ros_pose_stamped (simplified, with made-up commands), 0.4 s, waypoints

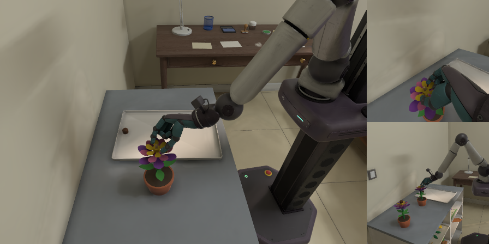R 644 119 1008, 62 39 -68, 53 -85 0, 20, tips 15 23 124, 15 72 126, 6 43 74, -10 40 66, -21 39 59. Base. Camera 672 592 1533, -15 -72 -68, -98 19 2
pose: {position: {x: 0.6444, y: 0.1188, z: 1.0077}, orientation: {x: -0.882, y: -0.250, z: -0.384, w: 0.110}}
gripper: {position: 0.0198}
thumb: {thumb_x: 0.0150, thumb_y: 0.0226, thumb_z: 0.1244}
index: {index_x: 0.0150, index_y: 0.0717, index_z: 0.1257}
middle: {middle_x: 0.0064, middle_y: 0.0432, middle_z: 0.0740}
ring: {ring_x: -0.0101, ring_y: 0.0402, ring_z: 0.0657}
little: {little_x: -0.0215, little_y: 0.0389, little_z: 0.0594}
base: {forward: 0.0000, left: 0.0000, turn_left: 0.000}

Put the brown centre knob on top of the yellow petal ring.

pose: {position: {x: 0.6245, y: 0.0799, z: 1.0357}, orientation: {x: -0.882, y: -0.250, z: -0.385, w: 0.110}}
thumb: {thumb_x: 0.0150, thumb_y: 0.0221, thumb_z: 0.1245}
index: {index_x: 0.0149, index_y: 0.0716, index_z: 0.1257}
middle: {middle_x: 0.0062, middle_y: 0.0433, middle_z: 0.0743}
ring: {ring_x: -0.0102, ring_y: 0.0402, ring_z: 0.0656}
little: {little_x: -0.0212, little_y: 0.0389, little_z: 0.0594}
